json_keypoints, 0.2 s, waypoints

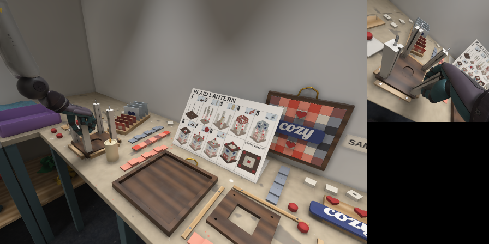R 422 78 122, 3 0 -100, 99 10 3, 19, tips 16 31 124, 24 65 125, 6 64 125, -10 43 56, -22 41 51. Base. Camera 238 -646 466, 67 62 -41, 69 -72 4
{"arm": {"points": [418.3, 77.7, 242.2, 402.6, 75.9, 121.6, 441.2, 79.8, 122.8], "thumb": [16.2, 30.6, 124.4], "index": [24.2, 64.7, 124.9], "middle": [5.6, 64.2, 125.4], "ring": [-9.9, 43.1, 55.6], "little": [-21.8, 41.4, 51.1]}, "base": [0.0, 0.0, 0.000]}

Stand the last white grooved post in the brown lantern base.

{"arm": {"points": [419.1, 79.6, 240.6, 410.8, 78.5, 120.3, 434.4, 80.9, 121.0], "thumb": [18.2, 48.0, 119.1], "index": [22.7, 54.9, 121.9], "middle": [5.3, 56.9, 122.8], "ring": [-10.1, 43.3, 55.5], "little": [-21.4, 41.4, 51.0]}, "base": [0.0, 0.1, 0.000]}
